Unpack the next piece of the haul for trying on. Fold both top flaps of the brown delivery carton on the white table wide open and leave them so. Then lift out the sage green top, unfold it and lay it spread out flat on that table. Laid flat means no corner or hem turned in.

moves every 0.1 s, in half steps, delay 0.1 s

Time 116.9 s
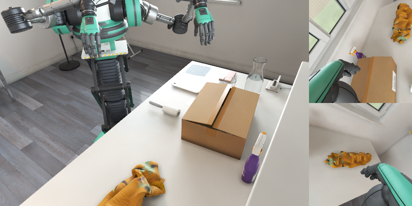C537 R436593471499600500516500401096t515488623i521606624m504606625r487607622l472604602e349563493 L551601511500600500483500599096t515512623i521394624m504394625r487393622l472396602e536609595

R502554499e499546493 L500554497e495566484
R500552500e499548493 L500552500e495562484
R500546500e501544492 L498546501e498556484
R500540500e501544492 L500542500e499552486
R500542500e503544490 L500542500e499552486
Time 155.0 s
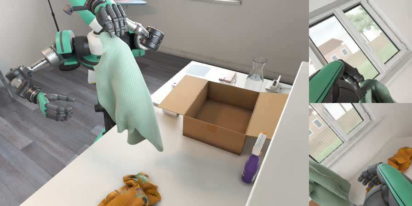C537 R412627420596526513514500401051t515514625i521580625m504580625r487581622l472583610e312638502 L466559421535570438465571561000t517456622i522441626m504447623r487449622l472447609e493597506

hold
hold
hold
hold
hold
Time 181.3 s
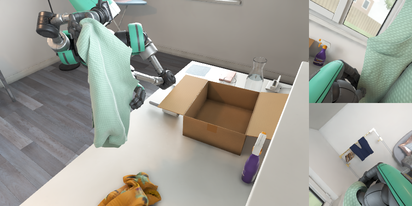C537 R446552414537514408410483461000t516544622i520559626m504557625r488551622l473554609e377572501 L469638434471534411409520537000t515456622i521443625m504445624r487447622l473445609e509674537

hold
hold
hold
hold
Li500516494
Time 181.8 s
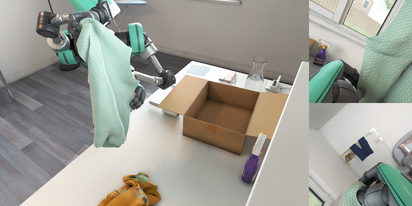C537 R446552414537514408410483461000t516544622i520559626m504557625r488551622l473554609e377572501 L469638434471534411409520537000t515456622i520443625m504445624r487448622l473446609e509674537

hold
Lr500501500l500501500
hold
hold
hold
hold
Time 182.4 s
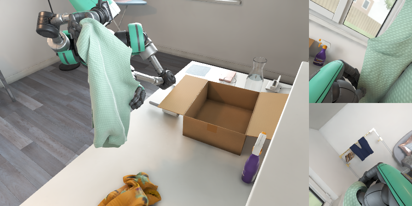C537 R446552414537514408410483461000t516544622i520559626m504557625r488551622l473554609e377572501 L469638434471534411409520537000t516456622i523444625m504445624r488449622l473447609e509674537

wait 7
R499502498500498500500 L504494505502502493500
R500504497501494502500 L508488507503502485500
R499508496501492504500 L516482510505504473500e531474501
R499512493502490506500 L517480512507506467500e541468504
R498512491502488506500 L521476514506506462500e542466505
R501514492503488508500 L521474514506506462500e539466508
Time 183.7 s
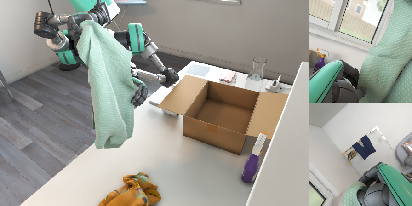C537 R446553413541515410412481456000t516544622i520559626m504557625r488551622l473554609e374572500 L472635436474542413415533541000t516456622i523444625m504445624r488449622l473447609e515669538

R499512493502488509500 L521474514506506462500e539464508
R501512492501488507500 L520474515506508462500
R498512491502488506500 L521478517508508461500
R501512492502486506500 L520474515508506461500
R499512493502486506500 L520476515508506461500
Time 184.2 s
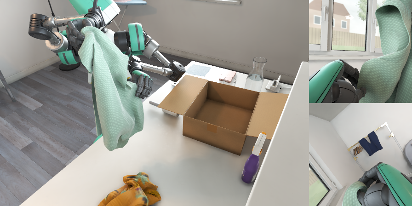C537 R447557411549520415418476448000t516544622i520559626m504557625r488551622l473554609e369573498 L477630439484552416431555547000t516456622i523444625m504445624r488449622l473447609e525660540

R501512492502488506500 L520476515506506462500
R498512491502488506500 L520476515506506462500
R501512492502488509500 L521476514506506462500
R500512490502488509500 L520476515506508462500e530456522
R501512492502488506500 L520476515506508462500e530456525
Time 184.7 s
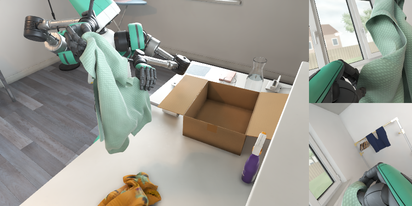C537 R447561409557525422427472437000t516544622i520559626m504557625r488551622l473554609e363575496 L483624444501561420459573555000t516456622i523444625m504445624r488449622l473447609e532651544

R499514493502488506500 L520478515508506461500e526458523
R499512493502488506500 L520478515508506461500
R500512490502488506500 L518478516506508462500
R500514490502486509500 L521474517507506464500
R503526488500480510500 L527460525512500470500
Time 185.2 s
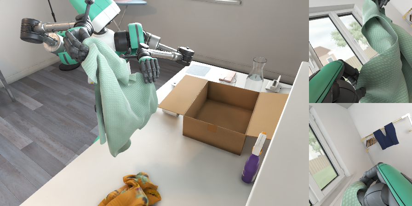C537 R448565406564530429436470430000t516544622i520559626m504557625r488551622l473554609e359576495 L489618447518562423489579561000t516456622i523444625m504445624r488449622l473447609e539641550

R505538483500474513500 L535442531514492479500
R506550482498468514500 L538428536514484499500
R508554484495466514500e469524489 L540420538514478515500
R508556484494466512500 L539418540514474522500
R510554484494468512500 L536420540514472525500e484458447
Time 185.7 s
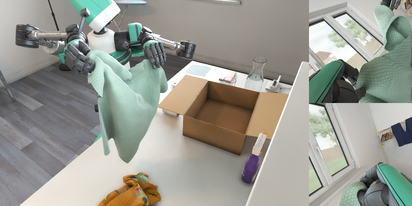C537 R450575403575538445458463417000t516544622i520559626m504557625r488551622l473554609e352582492 L498604456530568433491572569000t516456622i523444625m504445624r488449622l473447609e540632549

R509552485495470514500i500482493 L536422536514472525500e481452446
R510548487495472514500 L533428533512474521500e482458451
R505536491496478508500 L527446527510480515500e483466462
R505526493497484505500l500499500 L518464519506486511500
R500508497 L509480511
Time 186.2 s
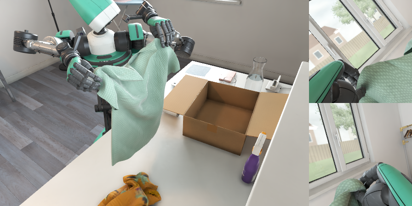C537 R453589400582544464484456411000t517544622i522558626m504557625r488551622l473554609e350587490 L507586465529581448463559572000t516456622i523444625m504445624r488449622l473447609e536622537

R500504500 L502492506501498502500
hold
Rt501522489
hold
hold
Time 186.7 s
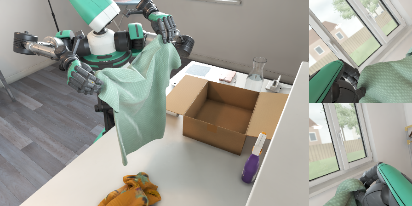C537 R453590400582545466488455412000t517544622i522558626m504557625r488551622l473553609e349588489 L508584467528582450459557571000t516456622i523444625m504445624r488449622l473447609e535620536

hold
hold
hold
hold
hold
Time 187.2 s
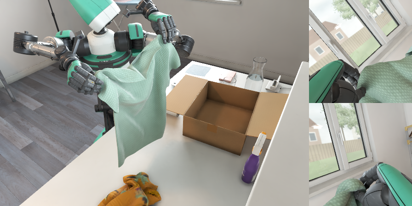C537 R453590400582545466488455412000t517544622i522558626m504557625r488551622l473553609e349588489 L508584467528582450459557571000t516456622i523444625m504445624r488449622l473447609e535620536

hold
hold
hold
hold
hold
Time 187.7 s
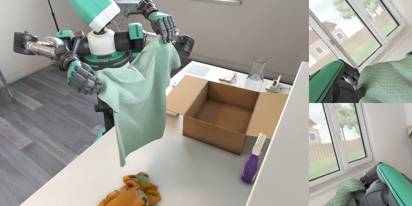C537 R453590400582545466488455412000t517544622i522558626m504557625r488551622l473553609e349588489 L508584466529582450459557571000t516456622i523444625m504445624r488449622l473447609e535620536

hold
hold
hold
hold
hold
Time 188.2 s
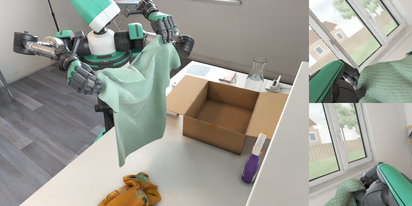C537 R453590400582545466488455412000t517544622i522558626m504557625r488551622l473553609e349588489 L508584466529582450459557571000t516456622i523444625m504445624r488449622l473447609e535620536

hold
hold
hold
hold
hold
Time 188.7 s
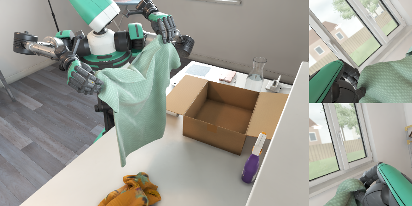C537 R453590399582545466488455412000t517544622i522558626m504557625r488551622l473553609e349588489 L508584466529582450459557571000t516456622i523444625m504445624r488449622l473447609e535620536

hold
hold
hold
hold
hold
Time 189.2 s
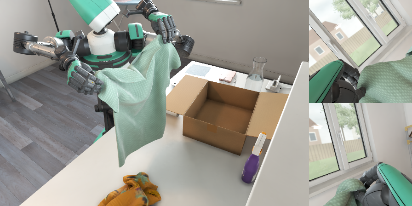C537 R453590399582545466488455412000t517544622i522558626m504557625r488551622l473553609e349588489 L508584466528582450459557571000t516456622i523444625m504445624r488449622l473447609e535620536

R520504490498498501500 L517506492497500500500
R541512478497496502500 L536516482496500498500
R566524464498494504500 L558526470495500497500
R578528457498494504500 L567530465495500497500
R564520465495496504500 L556524471495500497500
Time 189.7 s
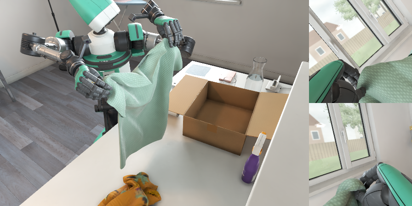C537 R462593394583546468492454412000t517544622i522558626m504557625r488551622l473553609e358589487 L516587462530580448460560570000t516456622i523444625m504445624r488449622l473447609e538623541

R541512478496498501500 L536516482496500498500
R525506483497498500500 L523508490496500498500
R523510484498498501500e553510506 L518508491496500498500
R530504487496498501500e552518505 L523510490e507500522
R532506485e543544494 L526514487497500500500e506502521
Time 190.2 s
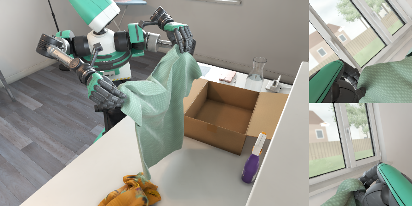C537 R471597389583547469495451413000t517544622i522558626m504557625r488551622l473553609e377592487 L524591457531578446461562568000t516456622i523444625m504445624r488449622l473447609e541627548

R530516484497498500500e541564488 L527524489e509504534
R530544484498498501500e548578490 L527544489498500497500
R532552483e566580504 L528554491
R530574489 L523574497497500500500
R520592497 L517588505
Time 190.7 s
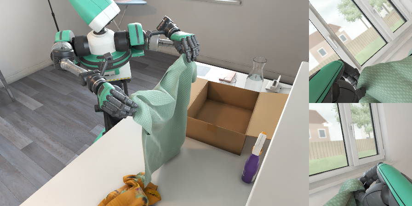C537 R481606385583547470497450413000t517544622i522558626m504557625r488551622l473553609e389607486 L532601454532577444462564567000t516456622i523444625m504445624r488449622l473447609e543628557

R510578503498500501500e492532493 L502578509
R498556507e475524487 L488554507499500498500
R491540507e466528483 L481538505
R491532507e469536486 L481534505
R489534506e473544488 L483538508500500500500
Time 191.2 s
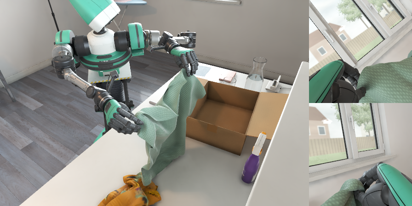C537 R482623386583547470497450413000t517544622i522558626m504557625r488551622l473553609e388617484 L531617455533576443462566566000t516456622i523444625m504445624r488449622l473447609e545625570

R482546509498498501500e460554488 L471548508497500500500
R469562512498496501500 L449566509496500498500
R454570513497494500500 L429572507496498498500
R447568514496490501500 L418570503498498497500
R444566516495488504500e432548500 L416566500498496497500
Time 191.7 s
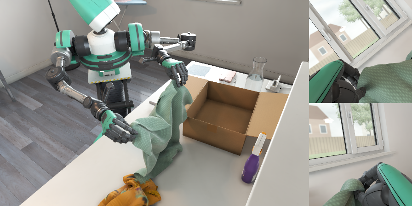C537 R475638388583547471500449414000t517544622i522558626m504557625r488551622l473553609e376631482 L519632457534574441463568563000t516456622i523444625m504445624r488449622l473447609e545628570

R445562518495486504500e436538502 L416564500498496497500
R444562516497488502500 L415564505
R438562515495488504500 L417566511497498500500
R434562513495488504500 L420566514e465562462
R431560513495488504500 L422568518499500498500e464558467
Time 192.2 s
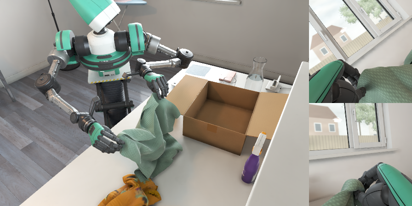C537 R462653392584549478509446416000t517544622i522558626m504557625r488551622l473553609e359641482 L500648458537572441462570561000t516456622i523444625m504445624r488449622l473447609e538649556

R433562515495490504500 L426568525e463554476
R432564517494490502500 L428572531501502502500e463554486
R432564517494490502500e456506512 L433568535502504503500e467548493
R431566519494490502500e459506512 L437572539504504502500e468544502
R434564519493492501500e464510513 L441570544507504502500e468540505
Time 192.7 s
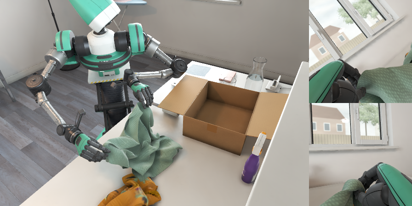C537 R442671396585551483519442421000t517544622i522558626m504557625r488551622l473553609e345643485 L480667466535572440463569562000t516456622i523444625m504445624r488449622l473447609e528663551

R435566521494492502500e468516515 L440572547508504504500e468540507
R436568522492490503500 L443574547509504505500e470538511
R437566524491490505500 L445574546511504507500e470534513
R440566524491490505500 L449574548513504507500e471532515
R443566524492488506500e491510507 L449574548515506509500
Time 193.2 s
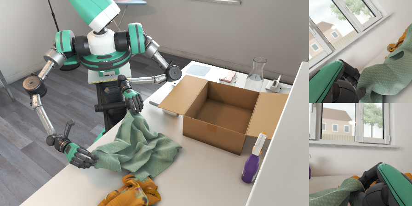C537 R426688402585552486527437427000t517544622i522558626m504557625r488551622l473553609e337647489 L465687478531578445462563568000t516456622i523444625m504445624r488449622l473447609e520673553

R446566525489484509500e503506500 L453570547517506509500
R452556520483480511500e518506496 L458562543520506510500
R464546516483480511500e525508493 L469548535517506509500
R476532511488484507500e525506493 L480534523513504507500
R487516505492490503500 L490518513508502504500
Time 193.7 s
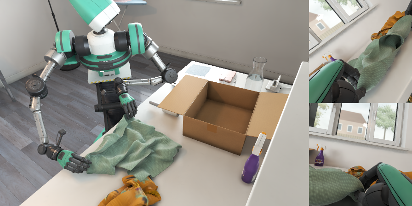C537 R413703408582557492542432440000t517544622i522558626m504557625r488551622l473553609e339649490 L454703489522587456462549578000t516456622i523444625m504445624r488449622l473447609e515678557

L495506504
hold
hold
hold
hold
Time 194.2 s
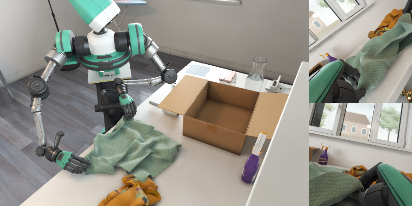C537 R412704408582557493544431443000t517544622i522558626m504557625r488551622l473553609e341650489 L453704490521588458462547580000t516456622i523444625m504445624r488449622l473447609e514679558

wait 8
Rt501520490i498483493m500493497r500501500l500501500 Lt503480491i497514494m500505498r500499500l500499500
Rt500508496i499492496m500499498r499506500l499506501 Lt501493497i498506497m500499500r500493501l499494500
Rt498492501i499503499m500506500r500510500l500508500 Lt500511501i498494499m500490501r500487500l500491500
Rt498483502i500508499m500509500r500514500l500511500 Lt500520503i499488500m500487502r500484500l499486500
Rt498481503i500509500m500509501 Lt500522503i499488500m500488501r500490499l500488500
Rt499488502i500506501m500505501l500508500 Lt500513502i500492501m500494501r500494500
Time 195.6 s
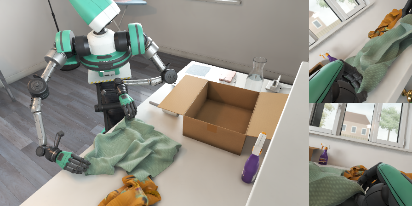C537 R412704408582557493544431443015t515533623i521563625m504564625r488563622l473563609e341650489 L453704490521588458462547580018t515468624i521435625m504434625r487434622l472435610e514679558

Rt500496501 Lt500504500i500498500m500498500l501496500
Rr500501500
Rt500501500 Lt500499500l500499500
hold
R502500496500504500500 L498500501503500500500t500501500i500499500m500499500r500499500l500499500
R507500487501510502500 L496498501508504504500
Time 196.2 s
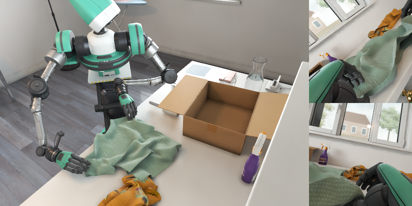C537 R412704408582557493544431443026t515526625i521567626m504567626r488567622l472569609e341650489 L453704490521588458462547580030t515476624i521431625m504431625r487431622l473429609e514679558

R511500476501516502500 L491498502516506508500t500503500i500497500m500497500r500497500l500497500
R514498466500520500500 L488498501526510510500r500497500
R514498459498526501500 L484496502531512514500t500504500i500496500m500496500r500496500l500496500
R507498454497532502500 L482496504535512516500r500497500
R503498452497534502500 L480494503537512514500t500504500i500497500m500497500r500497500l500496500
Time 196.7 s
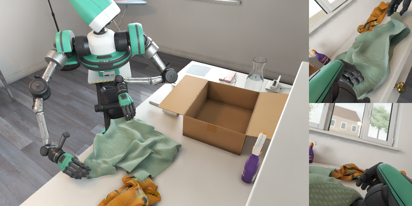C537 R415704399579558479534431436026t515527625i521567626m504567626r488567622l472569609e342651489 L450704491510596475465527590038t515479624i521427625m504426626r487426622l473424610e515679557

R497498451497536502500 L477492500537512514500t500502500e486502473
R492496451498536504500t500498500i500502500m500502500r500502500l500503500 L475490497537512512500t500503500i500497500m500497500r500497500l500497500e481502466
R480492452499536506500 L475492497537512512500m500498500e474506467
R473482453499536508500t500497500i500503500m500503500r500503500l500504500 L478480492536510510500t500503500i500497500m500497500r500497500l500497500e469506461
R468472459500532513500t500496500i500505500m500504500r500505500l500504500 L484454482536510510500
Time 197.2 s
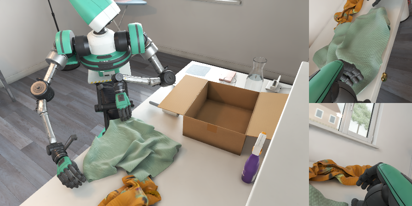C537 R412703386566560455515431429029t515525625i521569626m504569626r488569622l472571609e343655491 L443703492498600508474492596045t515483624i521423625m504423626r487423622l473420610e510680551

R471462472504524518500i500503500m500503500r500503500 L492428471532512508500t500503500i500497500m500498500r500497500l500498500
R486458495507510522500t500495500i500504500m500504500r500504500l500504500 L503424462522510506500i500498500e492462422
R500454513507500525500 L512428457515506503500e521432417
R502448519509494528500t500496500i500503500m500503500r500503500l500503500e499536528 L525432447m500499500l500499500e539416426
R500444523512494531500i500503500m500503500r500503500l500502500e484500505 L539436434e545410444
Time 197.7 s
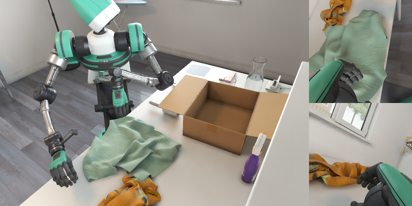C537 R408694384549573452519437424040t515519625i521574626m504574626r488575622l472577609e340664498 L443685484495596529482470594051t515486624i521420625m504420626r487419622l473418610e506673533

R503436526513494533500t500497500i500504500m500504500r500504500l500503500e468462485 L551444419494496499500e550406461
R506438531514494535500l500503500e465442474 L558450412490494497500e550406473
R508442529516492533500t500497500i500503500m500503500r500503500l500504500e472436471 L561456412488494497500e540422484
R508446529515492532500 L562458411486494498500e524448489
R507456525514492527500t501498500i500502500r500502500 L564464409486492498500e510468490
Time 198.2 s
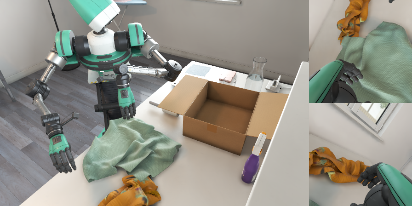C537 R408680391527589464539456419049t514515625i521579626m504579626r488579622l472582610e334656495 L456672462495597523478476595051t515486624i521420625m504420626r487419622l473417610e517650523

R505466519510494520500 L562472408485492497500
R503478510507496512500 L561486406483490495500
Rt500499500 L560502405483488495500
L560512405482486494500
L560518405482486494500
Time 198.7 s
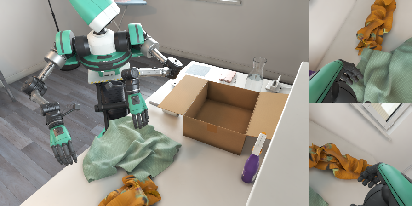C537 R408674395516594471547467418051t515514625i521580626m504580626r488581622l472583610e334650492 L472668438496599511469489595051t515486624i521420625m504420626r487419622l473417610e518644520

L557520407481488492500
L555520411482488494500e478492482
L545518424485490494500e478492482
L534512443488492494500
L518512468
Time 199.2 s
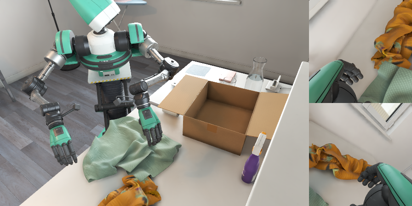C537 R408674394517594471547467418052t515513625i521580626m504580626r488581622l472583610e334649492 L486672415501600498460503591051t515486624i521420625m504420626r487419622l473417610e513642515

L507506487496498498500
hold
hold
hold
L502518493500496500500
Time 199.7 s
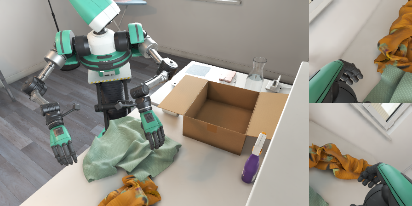C537 R408674395517594471547467418052t515513625i521580626m504580626r488581622l472583610e334650492 L488673412502600495458505591051t515486624i521420625m504420626r487419622l473417610e511643514

L509540485501494502500
L516566475504490502500
L519580470504488502500
L517584469504486502500
L516578475504488502500
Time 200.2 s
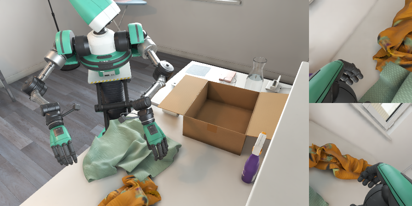C537 R408674394516594471547467418052t515513625i521580626m504580626r488581622l472583609e334650492 L491688406501600498451502587051t515486624i521420625m504420626r487419622l473417610e505645511

L510564484
L507550492500496500500
L502544496
L502542499
L498540501
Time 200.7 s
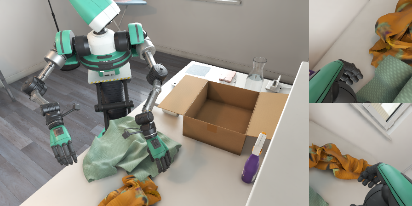C537 R408674395517594471547467418052t515513625i521580626m504580626r488581622l472583610e334650492 L493703403500600500447500585051t515486624i521420625m504420626r487419622l473417610e497648508

L500532500
L500520500
hold
Lt501500500
hold
Lt501497500i500503500m500503500r500503500l500501500
L500504500t501495500i500502500m500502500r500506500l500507500
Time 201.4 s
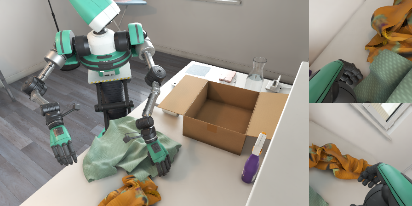C537 R408674395517594471547467418052t515513625i521580626m504580626r488581622l472583610e334650492 L493708403500600500447500585051t514486624i521420625m504420626r487419622l473417610e495650508

L500506500t501498500m500502500r500502500l499500500
L500506500t501498500i500501500r500504500l500504500
Lt501488499i500506500m500504499r500504500l500505500
Lt502477496i500512498m500507498
Lt503469493i500515497m500509498r500503500l500504500
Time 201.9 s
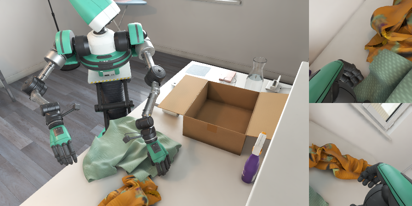C537 R408674395517594471547467418052t515513625i521580626m504580626r488581622l472583610e334650492 L493708403500600500447500585041t514481624i521425625m504424625r487426622l473424610e494650508

R500500500 Lt503475493i500514497m500509498r500505500l500505500
Lt501488497m500508500r500507500l500507500
Lt500502501i500503500r500507500l500507500
Lt500507503i500501501r500506500l500506500
Lt499507503i500500501m500501500
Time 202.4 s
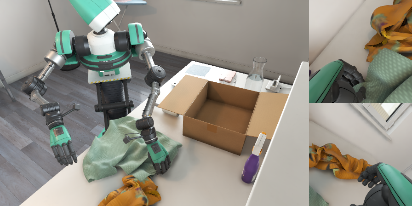C537 R408674395517594471547467418052t515513625i521580626m504580626r488581622l472583610e334650492 L493709403500600500447500585006t516458619i521438623m504435624r487435622l473433610e494650508

Lt499510503i500497501m500499500r500499500l500499500
Lt499513504i500495502m500498501r500497500l500497499
Lt499514504m500499501
Lt500508503m500498501r500502500l500502500
Lt501495500i500505499m500502500r500505500l500504500
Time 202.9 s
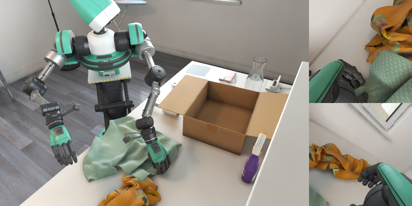C537 R408674395517594471547467418052t515513625i521580626m504580626r488581622l472583610e334650492 L493708403500600499447501585020t515469623i521434626m504434625r487434622l473432609e494650508

Lt502484495i500510497m500505498l500504500
Lt500501501i500502500m500502500r500500499l499500500
Lt500502500i500500501r500501500l500502500
Lt500498499i500503499m500500501r500502500
Lt501489497i500508498m500503499r500503500l500503500
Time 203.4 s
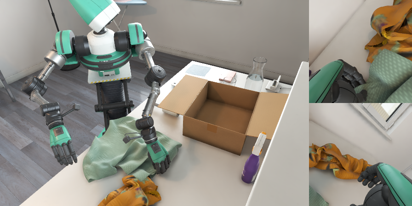C537 R408674395517594471547467418052t515513625i521580626m504580626r488581622l472583609e334650492 L493708403500600500447500585010t515463622i521438625m504436625r487438622l473437609e494650508

Lt502482494i500511496m500506498
Lt503481492i499511496
Lt503482492i499512496m500506498r500502500l500502500
Lt503483492i499513495m501506498r500503500
Ll500502500
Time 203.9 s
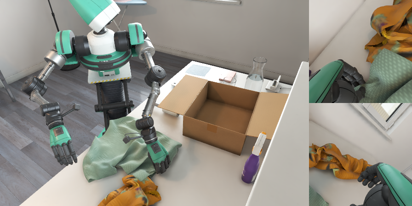C537 R408674395517594471547467418052t515513625i521580626m504580626r488581622l472583609e334650492 L493709403500600500447500585000t515455620i521441624m504440624r487441622l473440609e494650508

Lt503483492i499514495m500506498r500502500l500502500
Lm500506498
hold
Lt503482492i500515495m501506498r500502500l500501500
hold
L501502502500500500500m500507497l500501500
L507496499495502497500t503481491i498516494r500502500l500502500
L519490498491504495500e530502512
L532484498485506491500
